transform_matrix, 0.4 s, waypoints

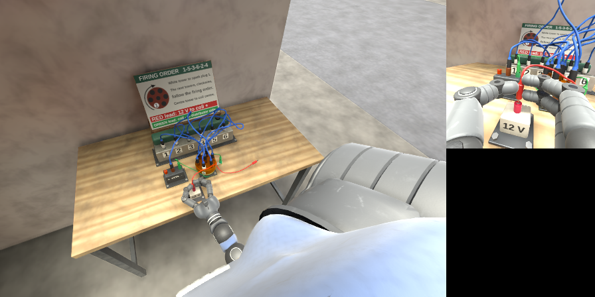R 563 -229 101, 100 -10 2, -10 -99 5, 5, tips 0 -15 158, 15 11 160, -15 14 160. Base. Head -38 50. Camera 111 -53 900, 51 -40 -77, -62 -78 0
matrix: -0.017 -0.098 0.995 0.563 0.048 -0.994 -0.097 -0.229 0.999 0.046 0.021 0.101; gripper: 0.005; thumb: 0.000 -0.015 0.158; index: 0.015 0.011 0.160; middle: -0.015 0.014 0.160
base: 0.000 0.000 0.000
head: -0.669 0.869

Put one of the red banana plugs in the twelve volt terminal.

matrix: -0.021 -0.097 0.995 0.563 0.054 -0.994 -0.096 -0.228 0.998 0.052 0.026 0.098; gripper: 0.000; thumb: 0.000 -0.012 0.156; index: 0.015 0.010 0.158; middle: -0.015 0.012 0.159
base: 0.000 0.000 -0.001
head: -0.665 0.870
